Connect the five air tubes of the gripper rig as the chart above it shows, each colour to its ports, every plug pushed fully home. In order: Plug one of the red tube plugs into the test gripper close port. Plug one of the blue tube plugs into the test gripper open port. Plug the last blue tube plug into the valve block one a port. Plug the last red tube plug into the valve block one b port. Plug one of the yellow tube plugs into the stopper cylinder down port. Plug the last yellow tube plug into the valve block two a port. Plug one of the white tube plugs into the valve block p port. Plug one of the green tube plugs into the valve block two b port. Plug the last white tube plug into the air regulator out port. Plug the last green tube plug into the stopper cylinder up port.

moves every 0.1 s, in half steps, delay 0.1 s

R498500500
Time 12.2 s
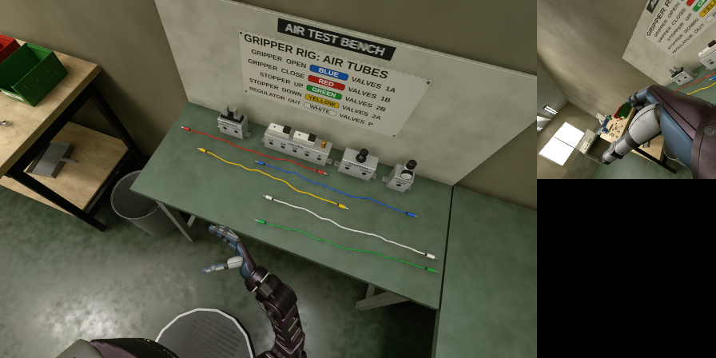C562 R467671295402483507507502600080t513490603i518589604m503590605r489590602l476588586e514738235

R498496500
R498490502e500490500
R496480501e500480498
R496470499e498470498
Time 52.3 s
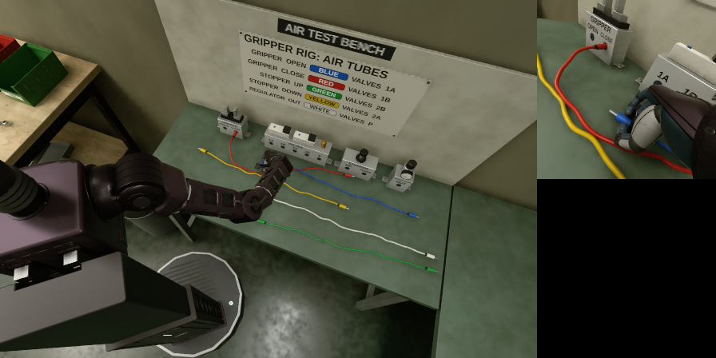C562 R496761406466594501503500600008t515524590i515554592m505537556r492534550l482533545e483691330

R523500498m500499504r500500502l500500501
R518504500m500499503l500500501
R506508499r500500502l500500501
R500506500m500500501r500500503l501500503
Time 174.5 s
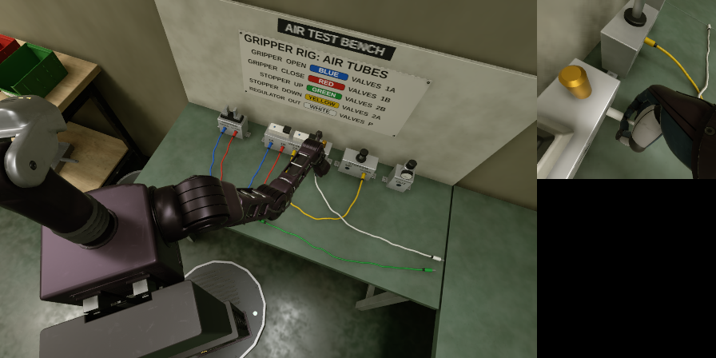C562 R549754400476588541582541461001t515529590i515548591m506537556r491534552l482534546e501695335

Ri499505500r500500502l500500503
Rm500500502l500500501
Rr500500502l500500501
R502486492
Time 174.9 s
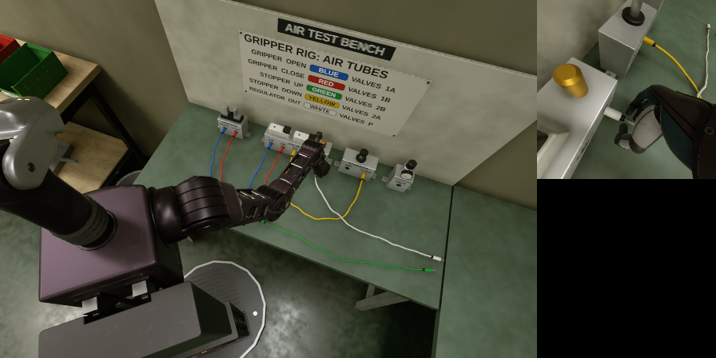C562 R549754399476588541582541461009t514524591i515555591m506536562r491534554l482533549e501695334

R504462478502498500500
R499450465506490501500
R482454458512476502500
R466466453514468501500
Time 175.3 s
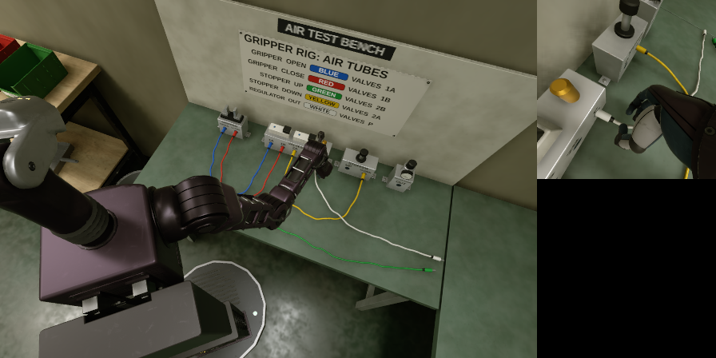C562 R549746394474587543584542466009t514524591i515555591m506536562r491534555l482533550e501697329

R459478451516464501500i500499500
R456490453516462501500e500510408
R456494453515462499500e516496399
R456496453513462496500e526484399
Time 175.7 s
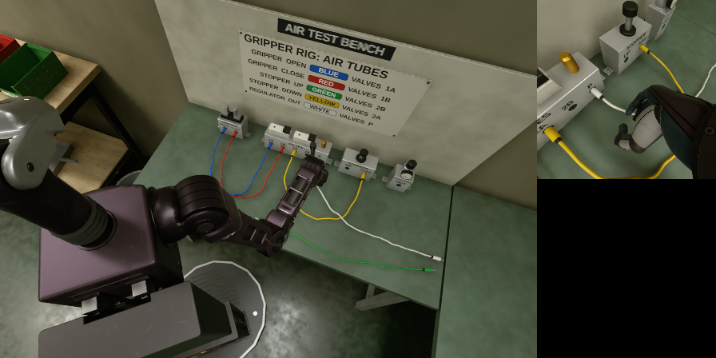C562 R541742384462582544590544494009t514524591i515554591m506536562r491534555l482533550e499701311

R454498452513462496500e516484407
R454498454513464496500e504486419
R456498455511464494500e496486428
R456498455510462492500
